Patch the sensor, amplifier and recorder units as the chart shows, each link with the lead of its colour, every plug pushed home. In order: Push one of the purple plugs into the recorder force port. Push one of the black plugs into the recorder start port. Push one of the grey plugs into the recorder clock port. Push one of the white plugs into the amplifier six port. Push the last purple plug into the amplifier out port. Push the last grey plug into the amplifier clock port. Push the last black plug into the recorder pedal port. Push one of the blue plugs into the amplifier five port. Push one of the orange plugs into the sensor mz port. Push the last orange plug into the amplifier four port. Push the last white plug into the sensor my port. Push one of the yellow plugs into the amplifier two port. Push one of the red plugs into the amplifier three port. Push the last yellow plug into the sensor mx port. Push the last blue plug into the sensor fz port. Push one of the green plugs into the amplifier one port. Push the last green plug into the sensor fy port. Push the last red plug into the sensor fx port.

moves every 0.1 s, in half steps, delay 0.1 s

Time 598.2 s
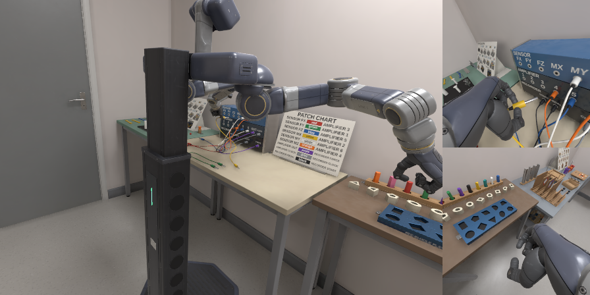C518 R626564387502590544590518460011t517529606i518565608m506543574r490540566l479539559e598511448 L503577644532589531530521407001t519466606i519444608m507454562r490457555l478458551e525508542

L476530554504464502500
L478534554504466502500
L482540558504466502500
L490546562504468504500
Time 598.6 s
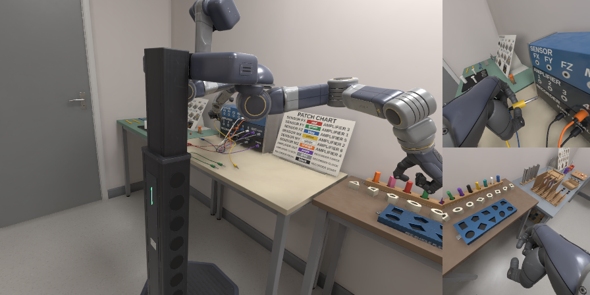C518 R626564387502590544590518461011t517529606i518565608m506543574r490540566l479539559e598511448 L498585656522589541554524419001t519466606i519444608m507454562r490457555l478458551e520506554

L512552558502478502500
L530556548502490500500
L536540538e484542534
L532518530e488530522
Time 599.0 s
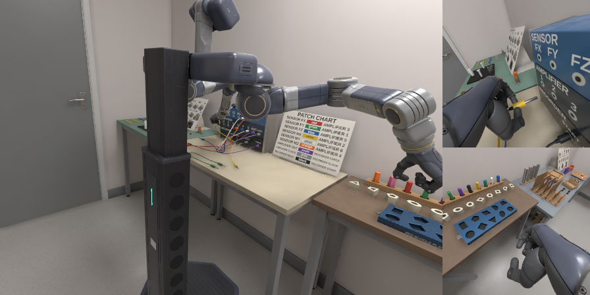C518 R626564387502590544590518460011t517529606i518565608m506543574r490540566l479539559e598511448 L502597669515588545564526428001t519466606i519444608m507454562r490457555l478458551e513512566

L516504516500500500500t502480488i505519486e492516514
Lt501484491i504516490m500500499l500500499e498506502
Lt500488494i502512493
Lt500489495i502511494
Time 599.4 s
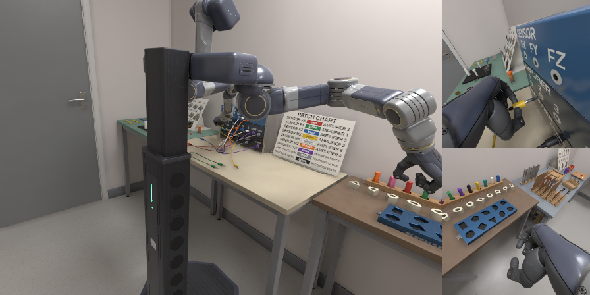C518 R626564387502590544590518460011t517529606i518565608m506543574r490540566l479539559e598511447 L506598672515588545564526428002t519466606i519444608m507454562r490457555l478458550e513514567

hold
Lt501489494i499511493m500500501l501500501
R498498500 L498500500
hold
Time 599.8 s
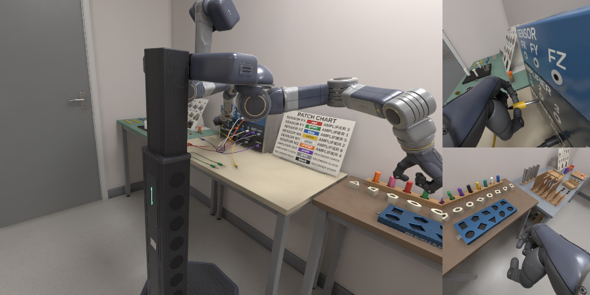C518 R626564387502590544590518460011t517529606i518565608m506543574r490540566l479539559e598511448 L506598672515588545564526428002t518466607i521444609m507455562r490457555l478458550e513514567

hold
hold
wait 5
Lt503489494
hold
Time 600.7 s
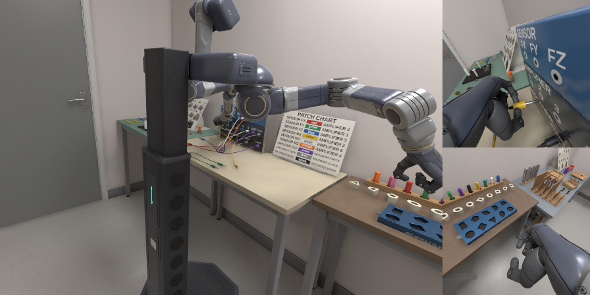C518 R626564387502590544590518460011t517529606i518565608m506543574r490540566l479539559e598511448 L506598672515588545564526428002t518466607i522444609m507454563r490457555l478458551e513514567

hold
hold
hold
hold
